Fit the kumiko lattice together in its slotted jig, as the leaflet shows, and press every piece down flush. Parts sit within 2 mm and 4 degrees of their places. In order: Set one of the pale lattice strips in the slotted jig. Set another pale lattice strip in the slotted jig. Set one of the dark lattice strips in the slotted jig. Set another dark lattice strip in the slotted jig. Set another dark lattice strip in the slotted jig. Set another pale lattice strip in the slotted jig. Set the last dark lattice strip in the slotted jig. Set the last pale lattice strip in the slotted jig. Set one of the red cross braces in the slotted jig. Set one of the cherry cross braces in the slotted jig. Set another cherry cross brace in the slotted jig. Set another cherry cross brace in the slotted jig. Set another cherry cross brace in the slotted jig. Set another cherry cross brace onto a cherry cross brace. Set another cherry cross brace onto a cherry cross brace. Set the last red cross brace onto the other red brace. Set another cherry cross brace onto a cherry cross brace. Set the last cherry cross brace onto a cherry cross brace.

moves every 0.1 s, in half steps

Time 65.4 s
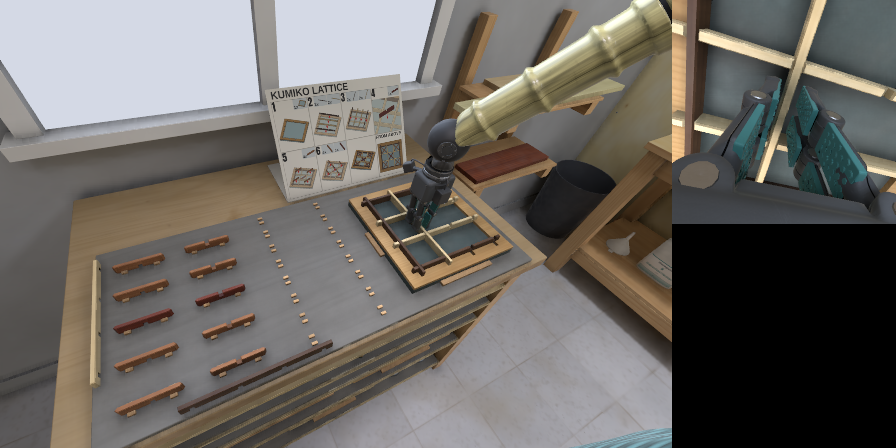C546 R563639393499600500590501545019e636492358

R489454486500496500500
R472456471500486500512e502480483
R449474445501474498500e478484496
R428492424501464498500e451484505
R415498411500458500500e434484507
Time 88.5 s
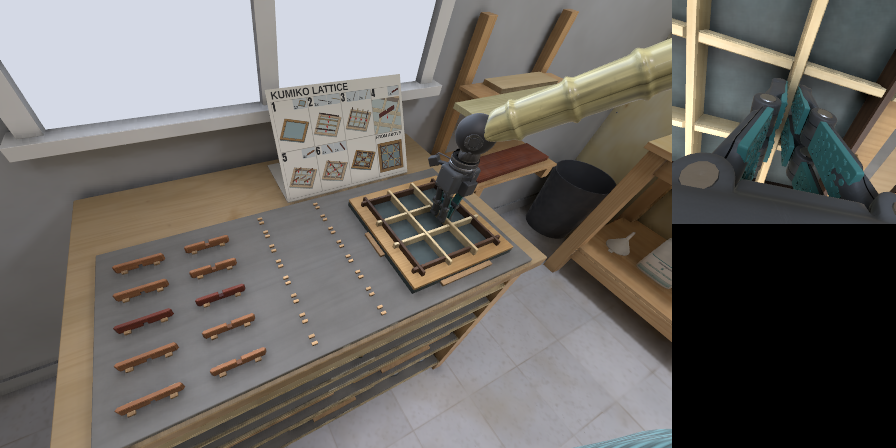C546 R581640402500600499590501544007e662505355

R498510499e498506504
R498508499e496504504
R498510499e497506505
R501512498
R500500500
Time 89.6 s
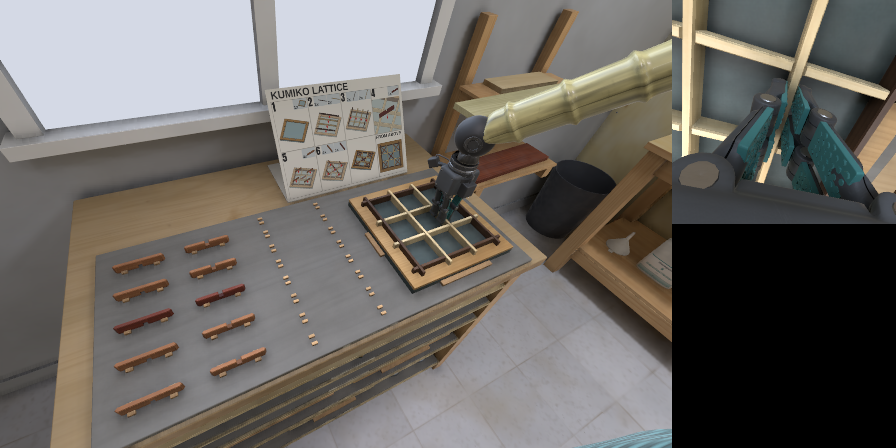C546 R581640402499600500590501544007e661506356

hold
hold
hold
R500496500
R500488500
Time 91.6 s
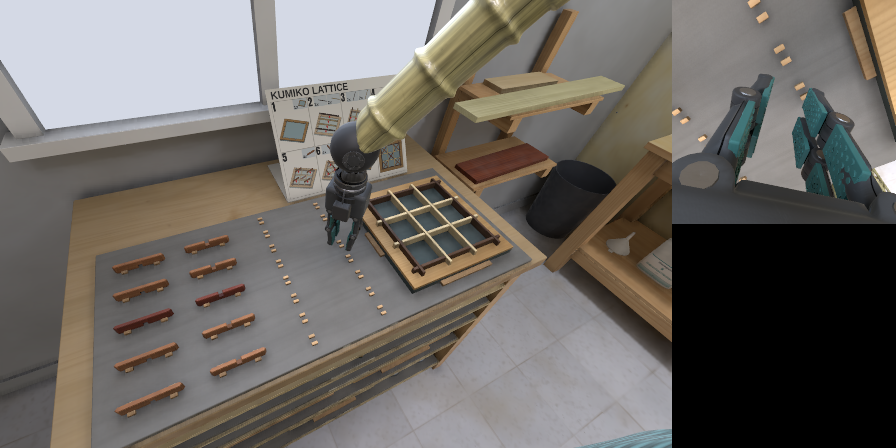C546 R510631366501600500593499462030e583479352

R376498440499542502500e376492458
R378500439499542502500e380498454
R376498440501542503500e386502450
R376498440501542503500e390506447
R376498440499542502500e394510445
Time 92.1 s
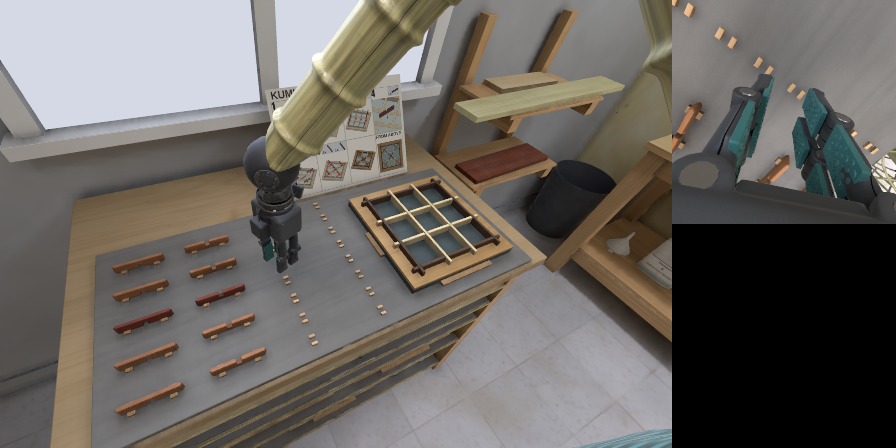C546 R477631350501600500571500430031e550479339

R379500442499540502500e401514444
R391506446499536502500e411518446
R411510455499532502500e426520456
R441510471501522503500e452516471
R470506488501510503500e476510486
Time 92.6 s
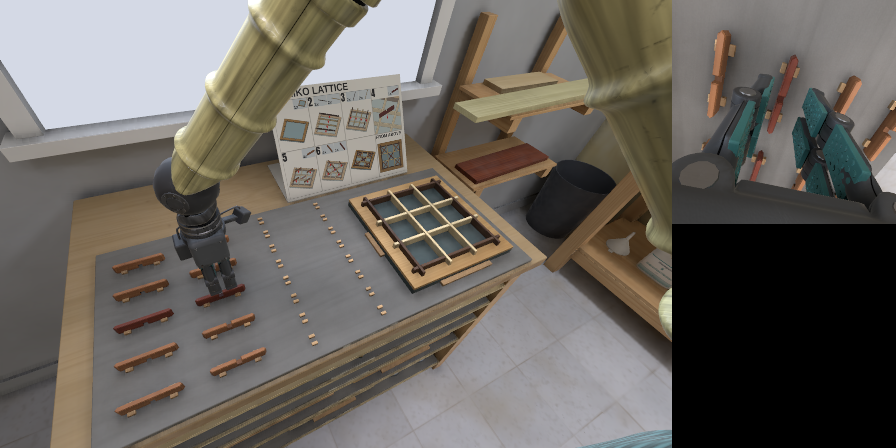C546 R452633337501600500546499411031e528483326

R490502497
R497500501
hold
hold
hold
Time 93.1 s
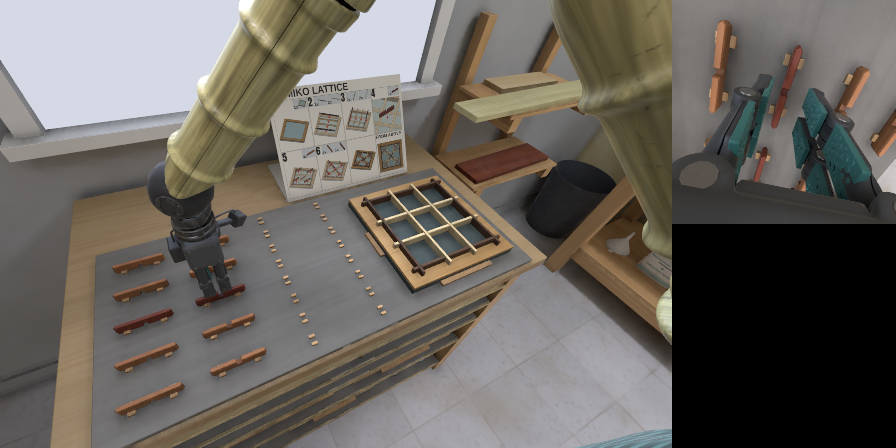C546 R450634336500600500545500411031e527484326

hold
R502500501
R504500502
hold
hold
hold
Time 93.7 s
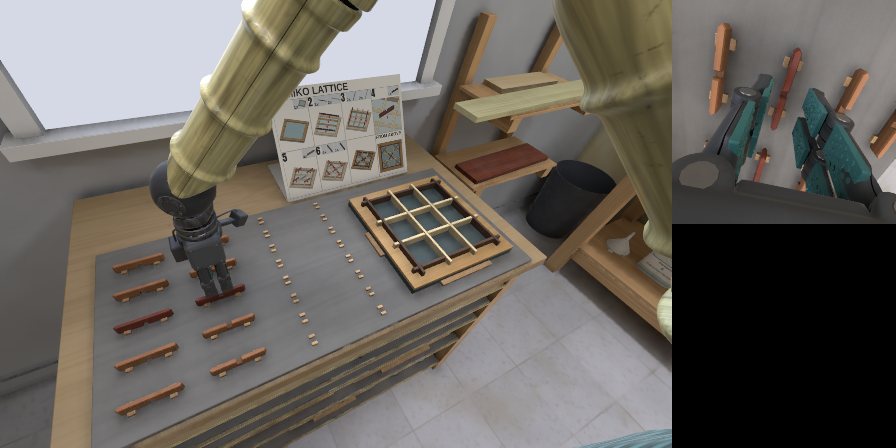C546 R451634336500600500545500411031e527484326

R499510497
R501522498500502500500
R500536500
R500542500
R499538497
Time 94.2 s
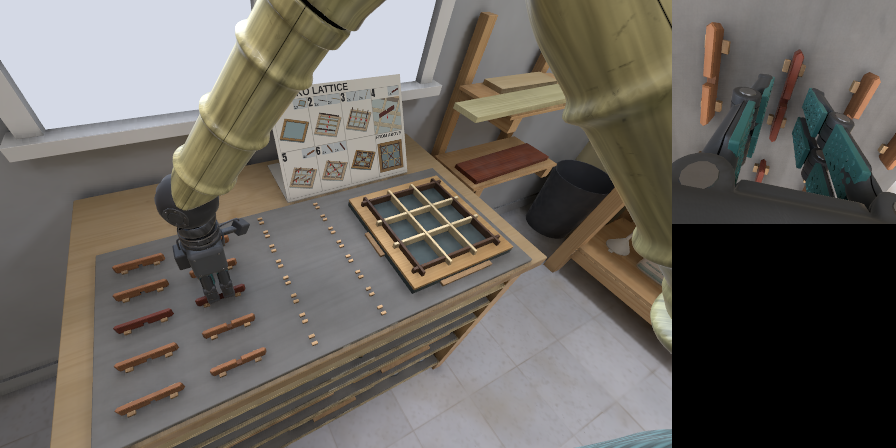C546 R451639336500600500544500410031e523487326

R501528498
R500516500e496512509
R500508500e500508509
Re499502502
hold
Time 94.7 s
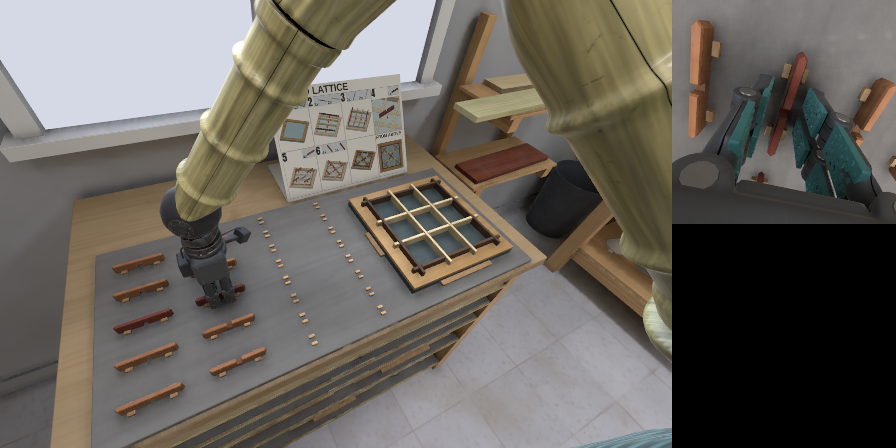C546 R451645336500600500544500410031e521490327

hold
R501500498500500500470
hold
hold
hold
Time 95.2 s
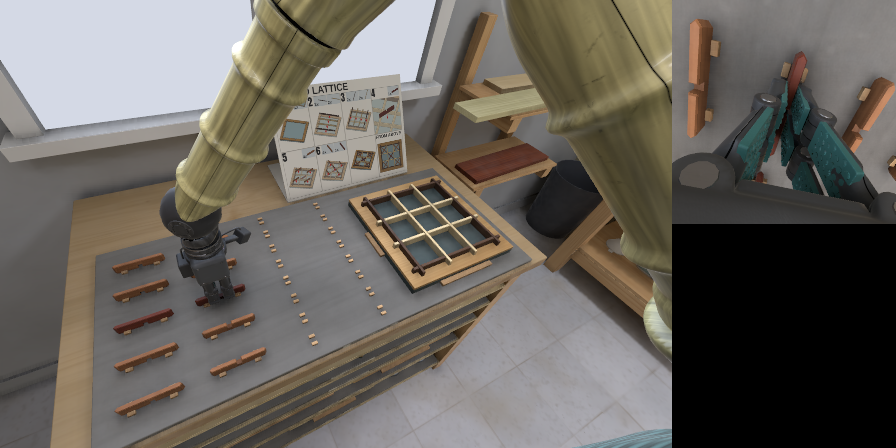C546 R451645336500600500544500410007e521490327

hold
hold
R500490500
R500476500
R502450501
R507430504
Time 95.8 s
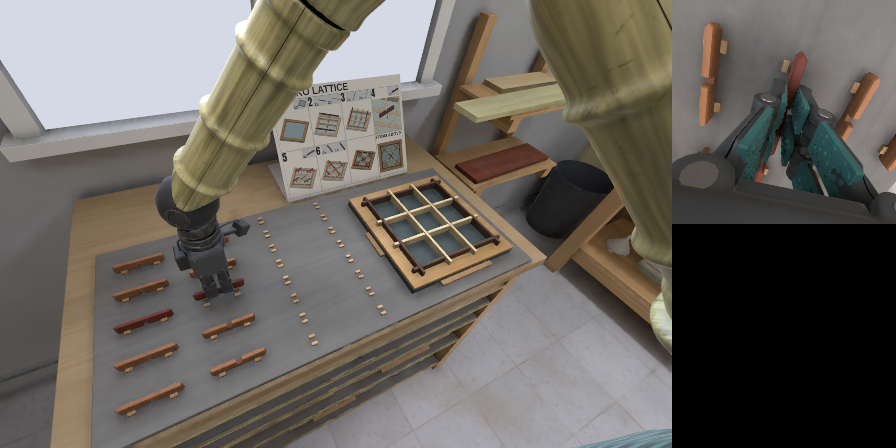C546 R451638337500600500544500410007e524487326

R525430513500496500500e556458508
R547448521498490499500
R577472538498486499500
R598490551500482500500e581476540
R609498554501480498500e588484548
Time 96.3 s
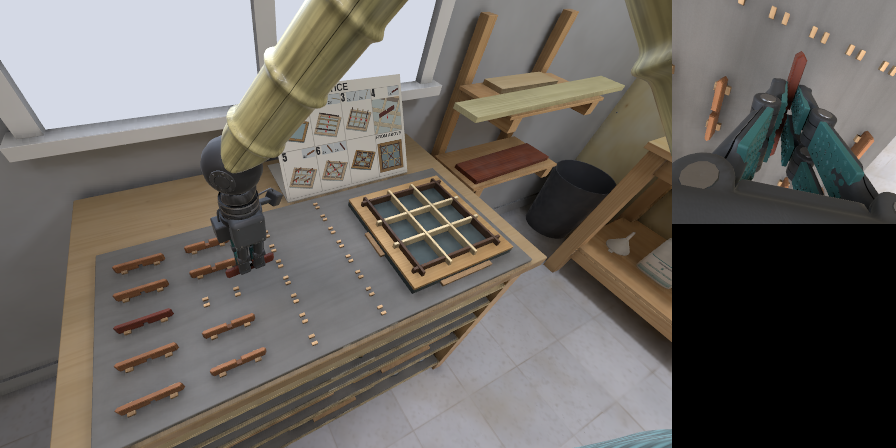C546 R467628344499600500553500415007e542477332

R615500557501478498500
R615500557501478498500
R615500555501480498500e596490541
R614500554501480498500
R615500557499478497500
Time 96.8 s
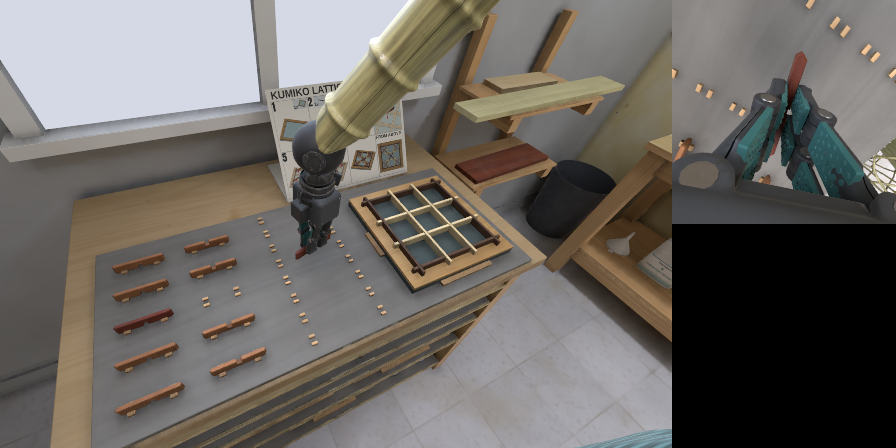C546 R501628361499600500571500429007e568474343

R615500557499478497500e608504534
R614500554501480498500e613506529
R615500555501480498500e614508523
R615500555501478498500e614510519
R615500557501478498500e615514515
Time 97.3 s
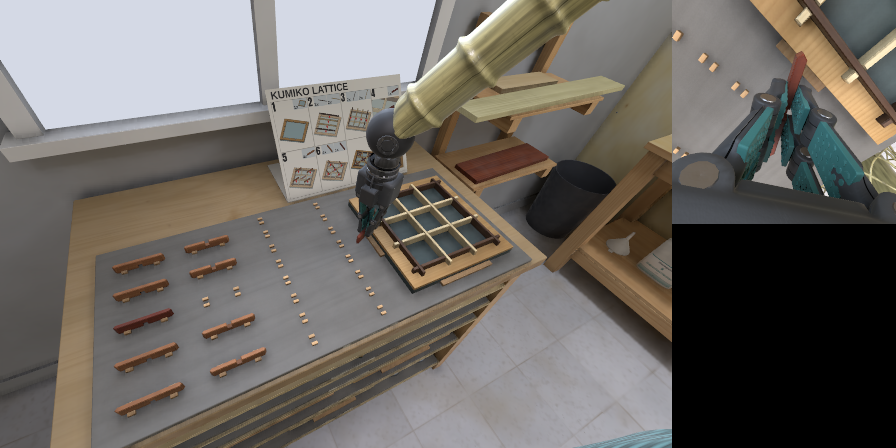C546 R532628377499600500584500445007e600476351

R615500557501480498500e618518510
R615500557501480498500e619522503
R613500556501480498500e614526499
R609502554501480498500e610528495
R604506552501480498500e597530493
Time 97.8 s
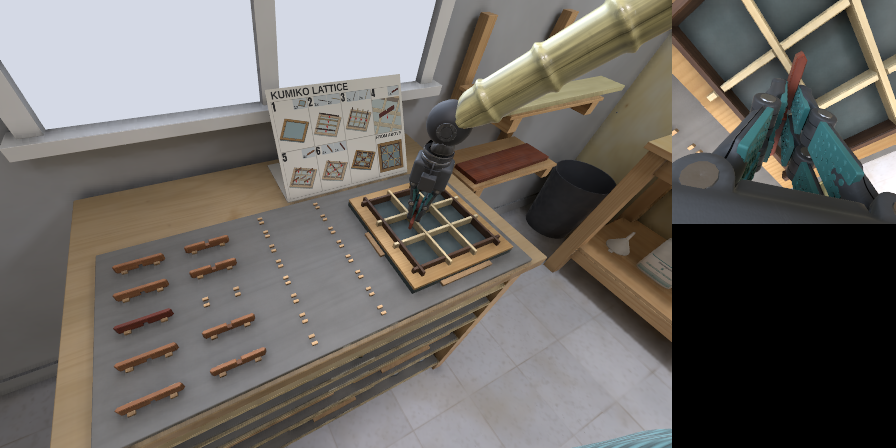C546 R562629392499600499593501462007e633484352

R581516543501484498500e568528498
R555522529501490498500e538524505
R526520515e510514507
R508512506e497506505
R502504501501500498500e494500504
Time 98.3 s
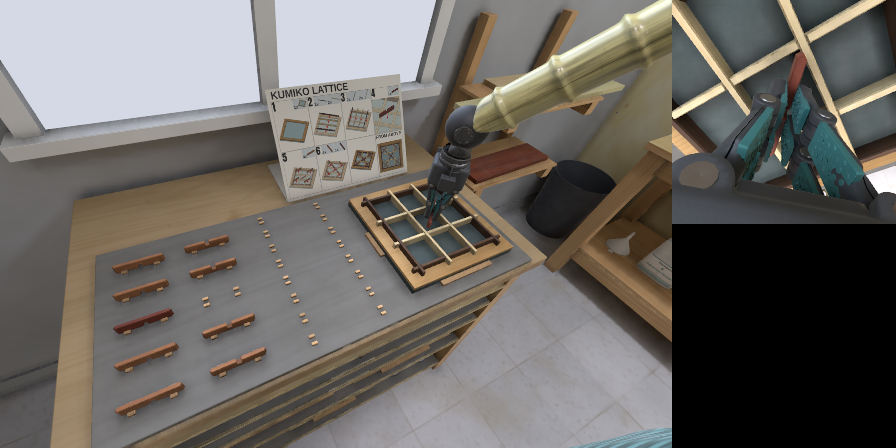C546 R572633397500600499595500468007e644489353

Re497500501
hold
hold
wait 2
R496500498
R496500498
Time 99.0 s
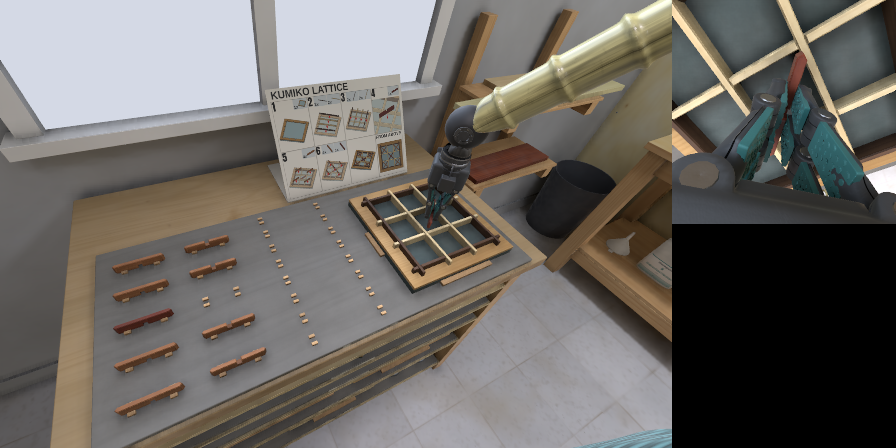C546 R572633397500600500595500468007e643489353

hold
R499498497
hold
hold
R500502500
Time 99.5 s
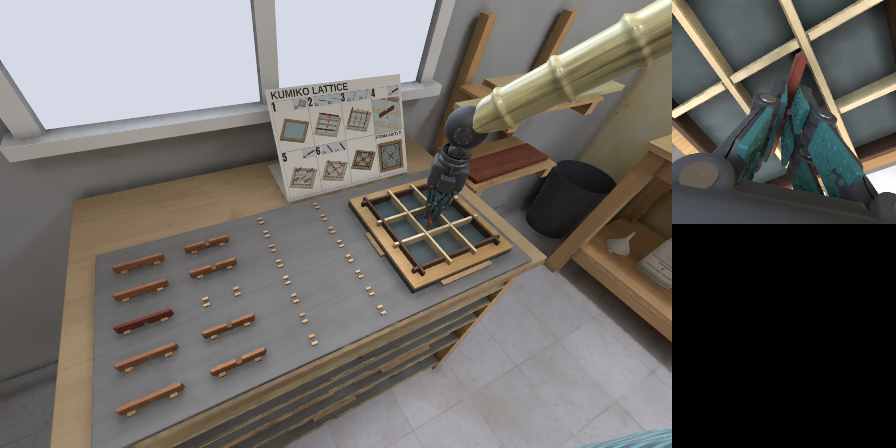C546 R572633397500600500595500468007e643489353

R499506502
R499508502
R498508499
R499510497
R499510497
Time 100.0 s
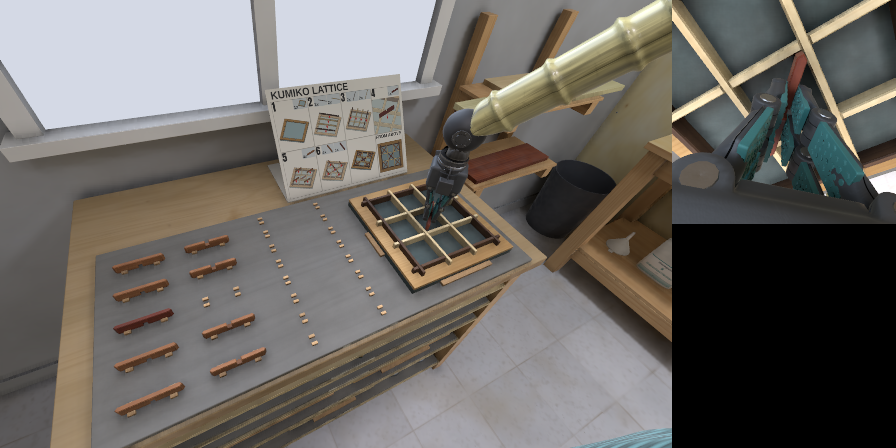C546 R572635397500600500595500468007e642490355

R500510500
R500510500
R500508500
R498508499
R499508497
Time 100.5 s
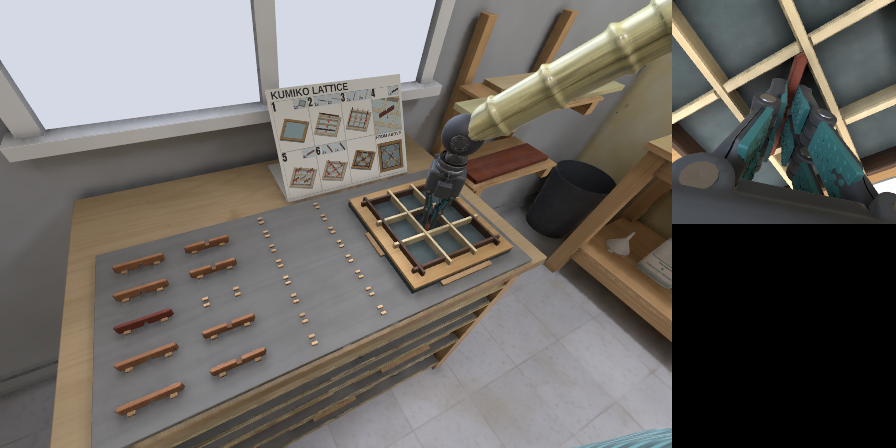C546 R572638397500600500595500468007e640491356

R499510497e502508505
R500510500
R500510500
R498510499
R499508497
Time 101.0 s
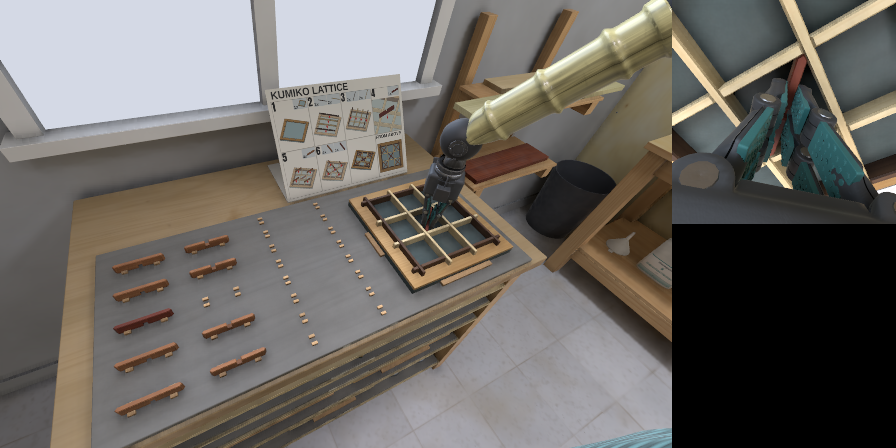C546 R572641397500600500595500468007e640492357

R499498497 B500500500
hold
R500500500
hold
hold
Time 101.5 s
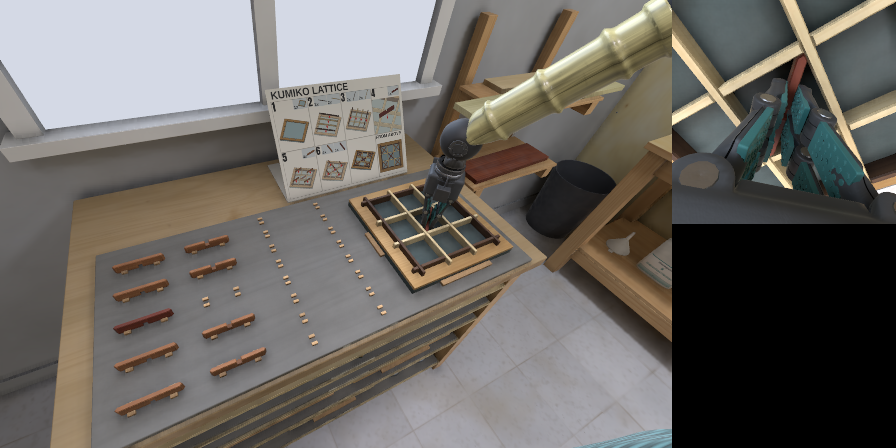C546 R572641397500600500595500468007e640492357

hold
R498498499500500500511
hold
hold
hold
R501494498
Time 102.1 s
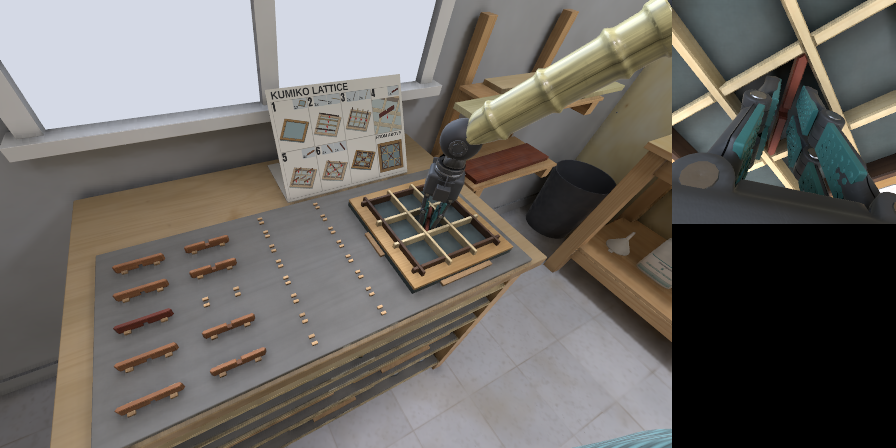C546 R572641397500600499595500468018e640492357

R501486498
R496472496
R488456492500502500500e510480480
R468456479500506500512e491474482
R443472462500512500500e453468492
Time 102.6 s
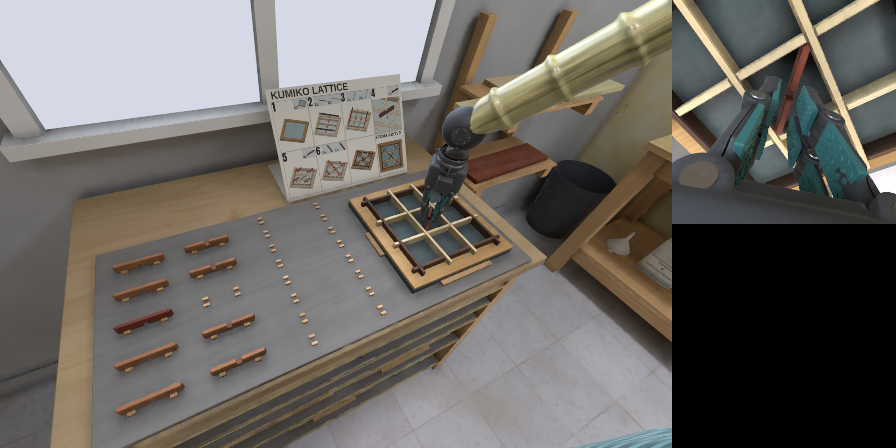C546 R570633396500600500594500467019e641488353

R417490447501516498500e415464500
R399496434500518500500e393464500
R393498427500520500500e383466497
R393498427500522500500e378468493
R391500428499522502500e378472488
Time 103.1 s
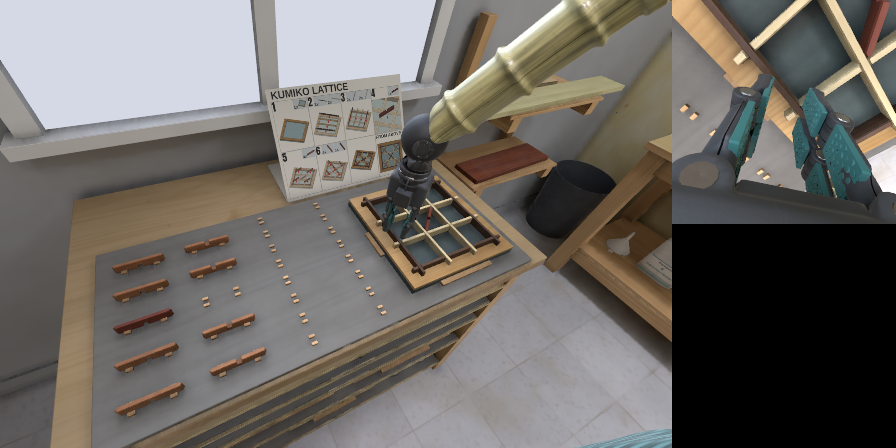C546 R544631378501600500587499450031e611478352

R391500428499520502500e380476480
R392498426499520502500e383480475
R392498426499522502500e385484470
R391498428499522502500e387488466
R391498428499522502500e392492462
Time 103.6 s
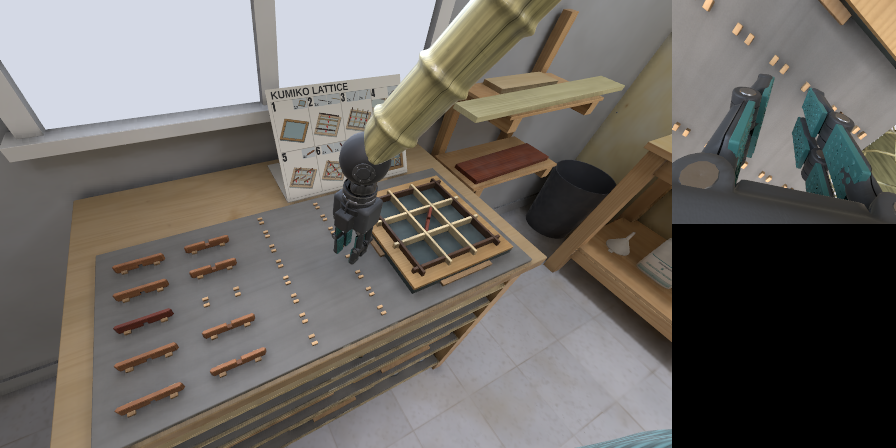C546 R518631359501600500576499435031e577472344

R391498428499522502500e398496458
R391500428499520502500e402500455
R389498427499520502500e404504454
R389498427499522502500e408504452
R391498428501522503500e411508449
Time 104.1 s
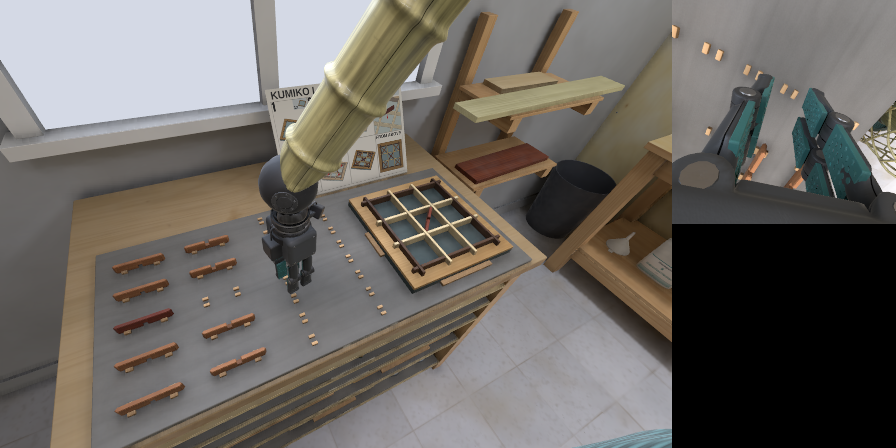C546 R486631338501600500560499420031e549472331

R391500428499522502500
R398502431499520502500
R409508441499518502500e431518454
R432510457499512502500e452518471
R461508476499506502500e472512484
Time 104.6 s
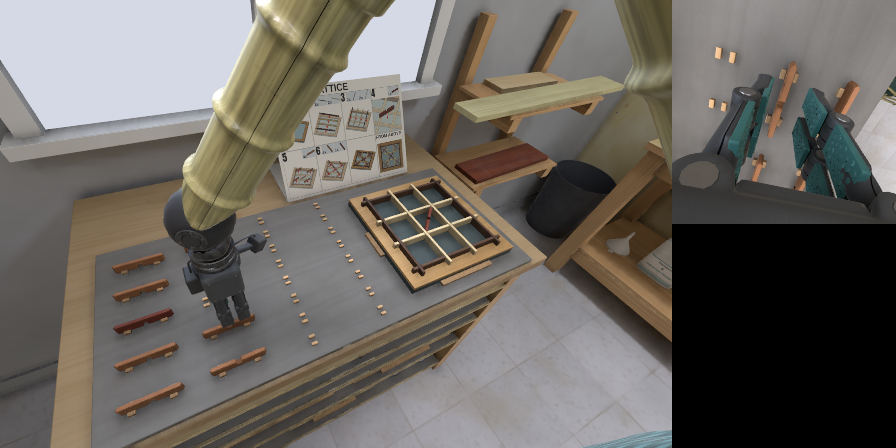C546 R461633321502600500546499411031e529476318

R483504489e487504494
R495500497499502502500e497500501
Re502500501
hold
hold
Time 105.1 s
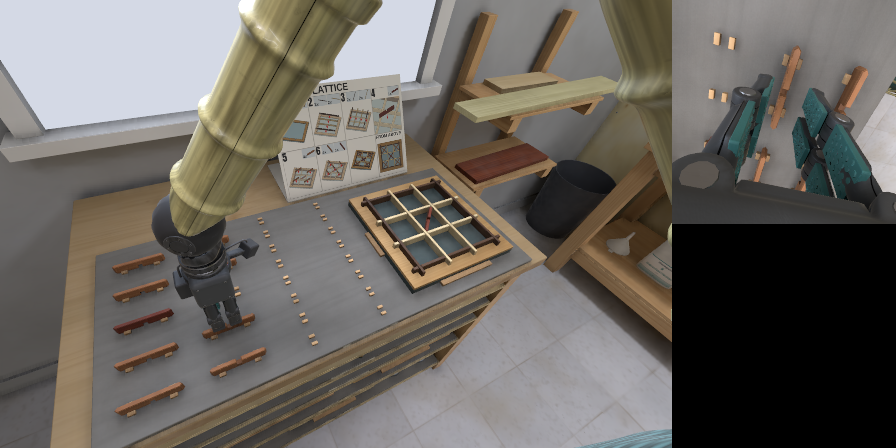C546 R459634319501600499544499410031e527477317

hold
hold
R502500501
hold
hold
hold
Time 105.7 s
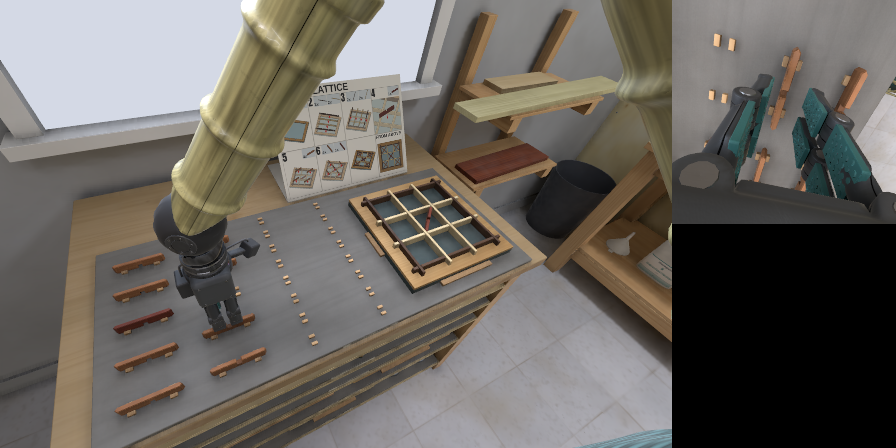C546 R459634320501600499544499410031e527477317

R501512498
R501524498
R500536500
R500542500e475524505
R500538500e478522504
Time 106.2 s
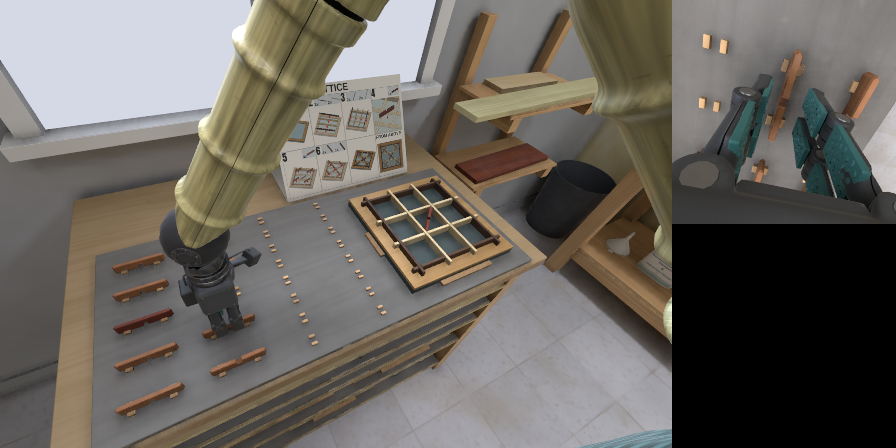C546 R459641319501600499544499410031e523481317

R500528500e483516503
R501516498e489508499
R501508498e495504497
Re498502499
hold
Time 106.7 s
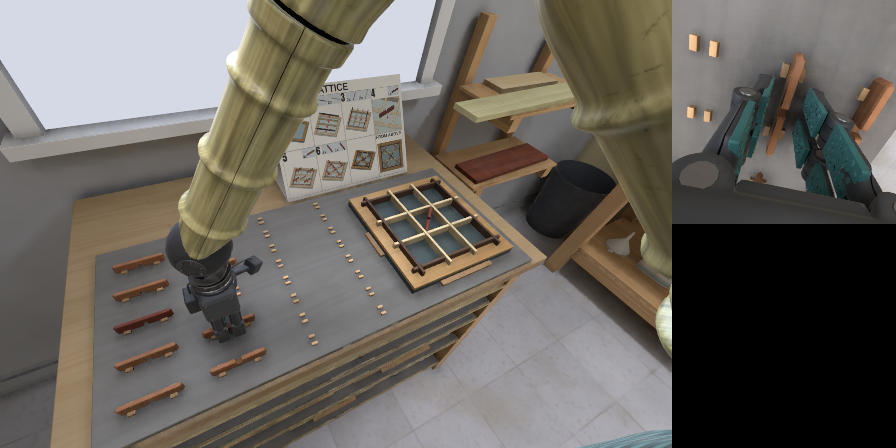C546 R460645319501600499544499410031e520484318

hold
R500500500502500501470
hold
R500498500500500500500
hold
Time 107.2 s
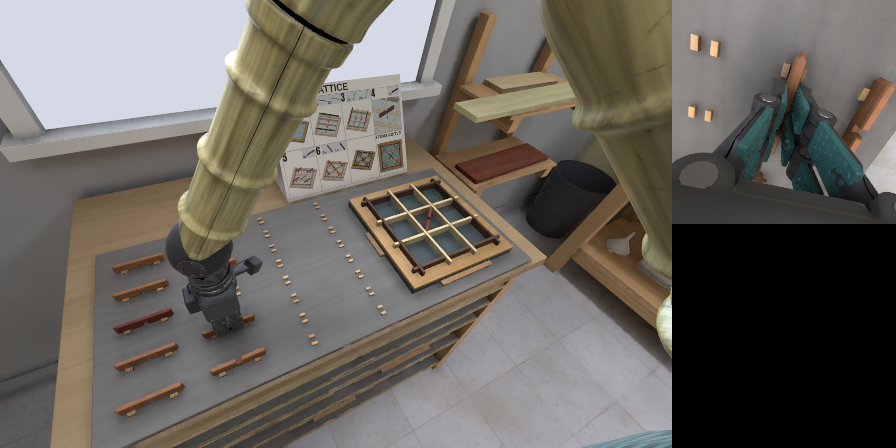C546 R459645319500600500544500410007e520484317

R500500500
hold
hold
hold
hold
R500488500
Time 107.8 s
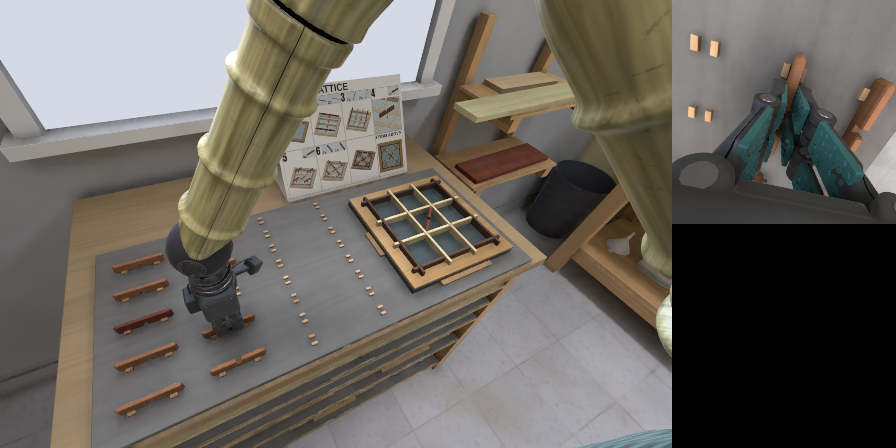C546 R459645319500600500544500410007e520484317

R500474500
R504448502e537470503
R512428504500498500500e555458507
R533432514500492500500
R560450528498486499500
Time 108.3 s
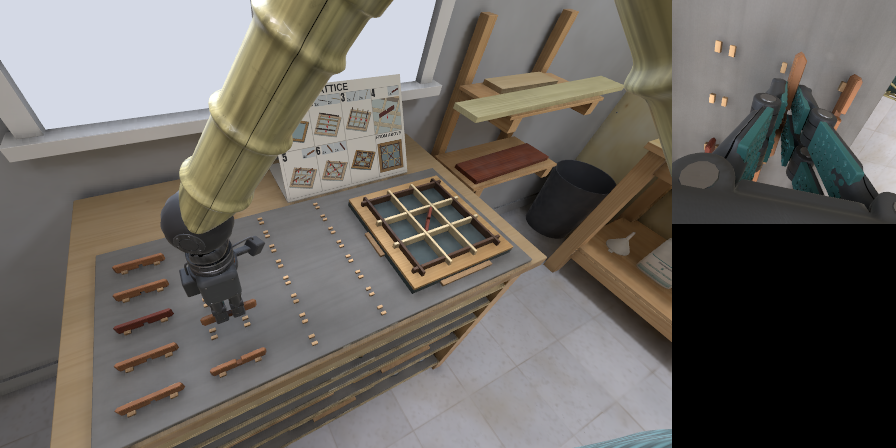C546 R461633320500600500546500411007e531475318

R588476544498482499500
R607494554500478500500e586480547
R617500556500474500500e590484552
R622500556501474498500e592486548
R620500555501474498500e594488545
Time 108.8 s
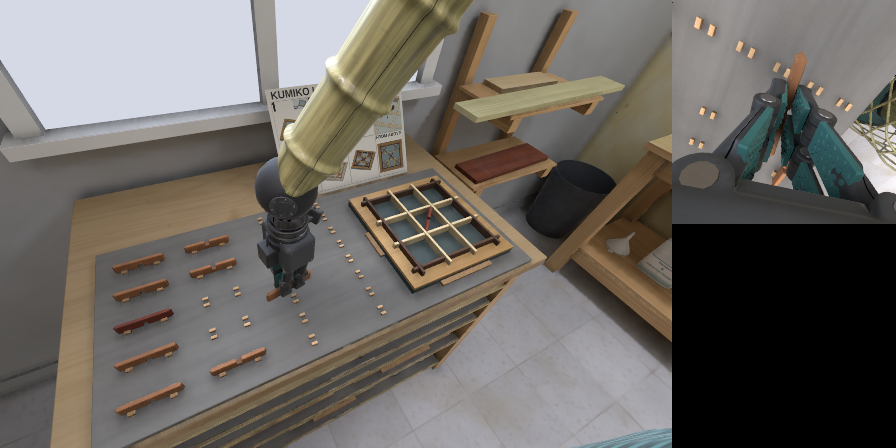C546 R491628335499600499564500423007e555469330

R619500557501474498500e600492541
R620500560501474498500e606496539
R621502558501474498500e609500537
R621500558501474498500e614502532
R621500558502474496500e621506527
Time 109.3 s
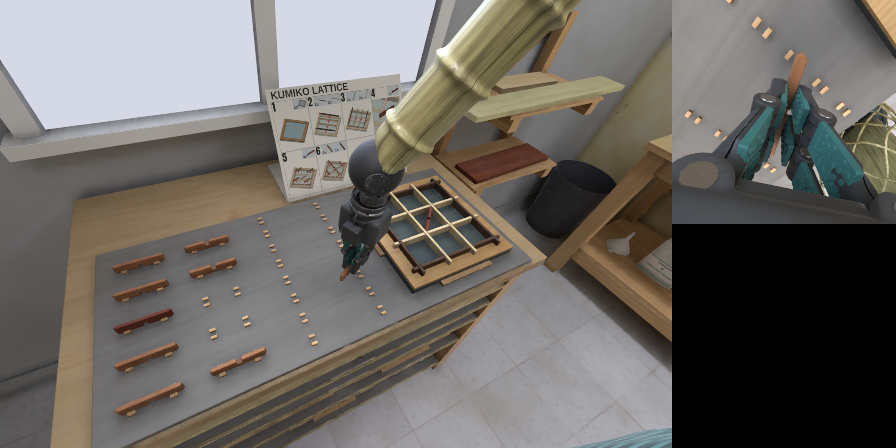C546 R520628349499600499580500440007e586468341

R621500558502474496500e625512522
R621500558501474498500e631516516
R619502557501476498500e629520511
R612506554502478496500e620524506
R589516542502482496500
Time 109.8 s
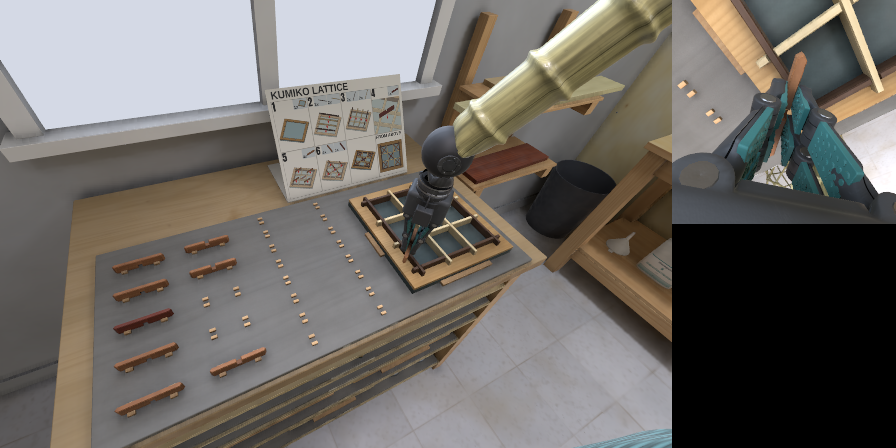C546 R552629364499600499592501460007e623474346

R561524530501486498500
R531522518
R512514508
hold
hold
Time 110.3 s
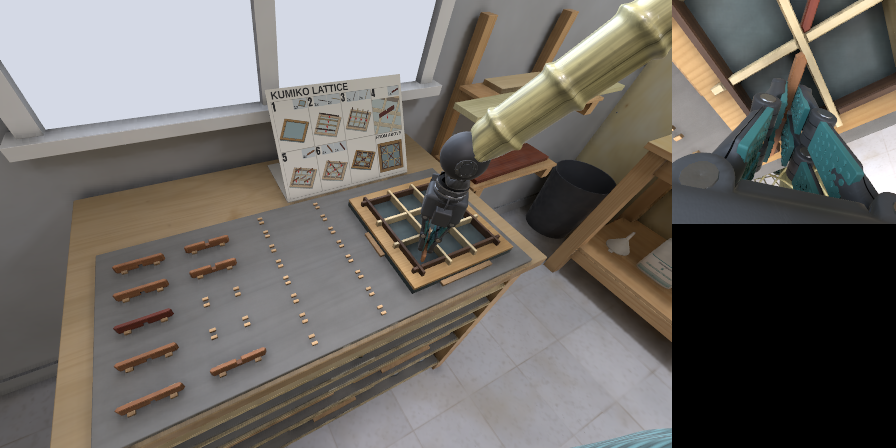C546 R564634370500600500595500468007e628477348

hold
R500500500500498500500
hold
hold
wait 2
R498500499
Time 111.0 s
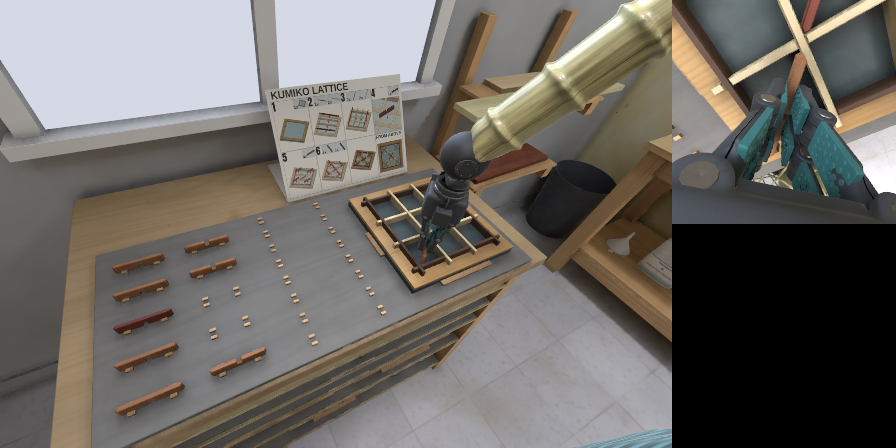C546 R564634370500600500595500468007e628477348

hold
hold
hold
R498502499
R498506499
R498508499e495504506
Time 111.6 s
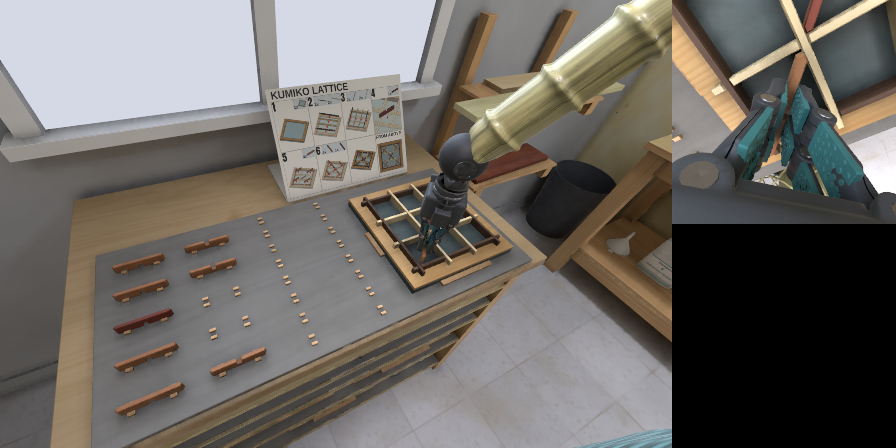C546 R563634370500600500595500469007e627477348

R500510500e495504506
R500510500502502501500e493504505
R500510500e493504505
R498508499500500500500e491502504
R498508499e490504506
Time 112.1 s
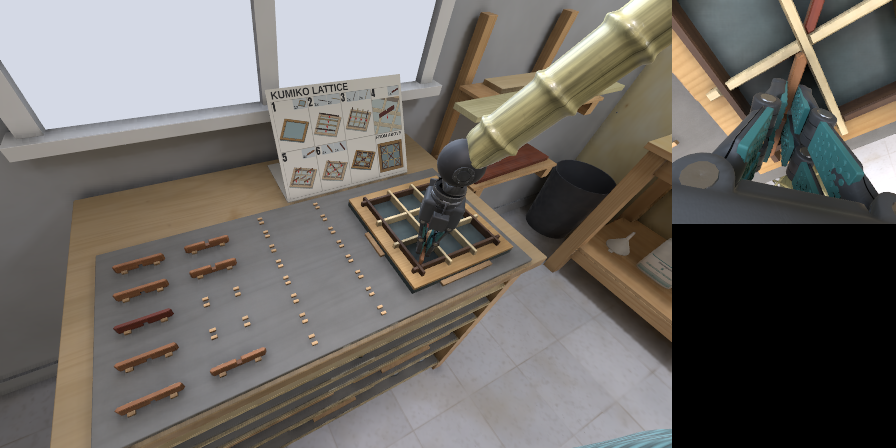C546 R563637370500600500595500468007e625478350

R500510500e492504507
R501510498e490504506
R499510497e491504504
R498508499
R498508499
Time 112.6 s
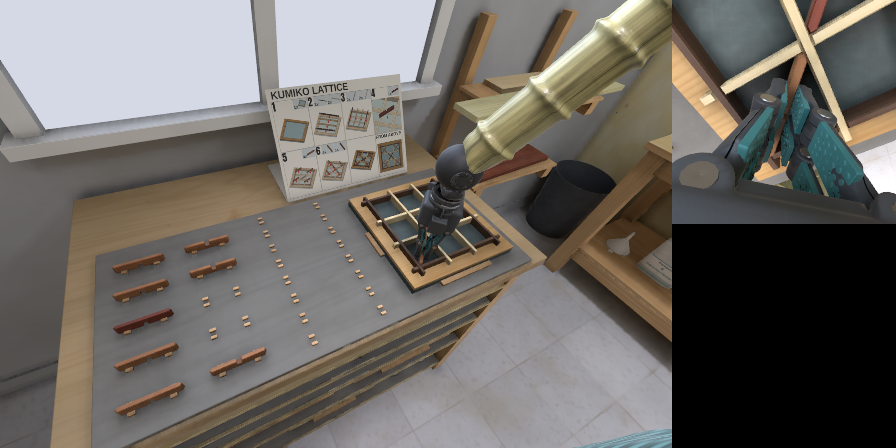C546 R563640370500600500595500468007e623479351

R500510500
R500510500
R498510499
R498500499
hold
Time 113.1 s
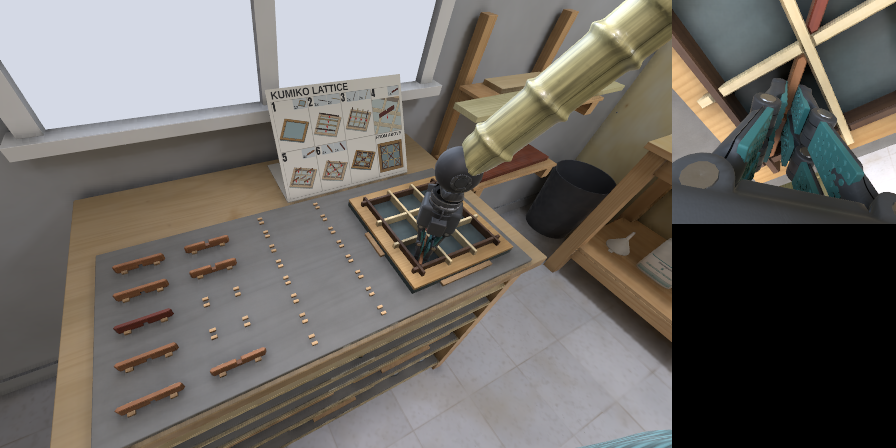C546 R563641370500600500595500468007e622480352

hold
hold
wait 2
R499500497500500500511
hold
hold
